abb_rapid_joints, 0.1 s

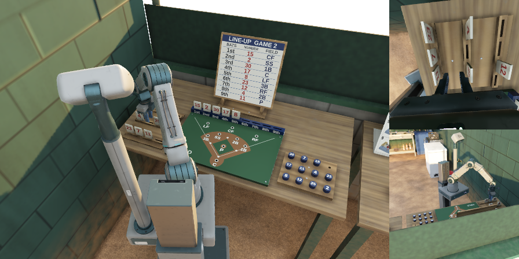R joints -17 37 11 98 -10 46 -35, 544 228 918, 0 0 -100, 93 -37 0, 26. Torso joints 525. Base. Camera -600 -130 1990, 70 7 -71, 4 -100 -5
MoveAbsJ [-17.0,37.1,11.3,97.6,-9.6,46.0,-35.3], vmax, fine, tool0;
g_MoveTo 26.0;
Set_torso [525.2];
Set_base [0.0,0.0,0.0];

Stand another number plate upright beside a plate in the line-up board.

MoveAbsJ [-23.1,39.8,11.4,92.9,-9.9,48.0,-29.7], vmax, fine, tool0;
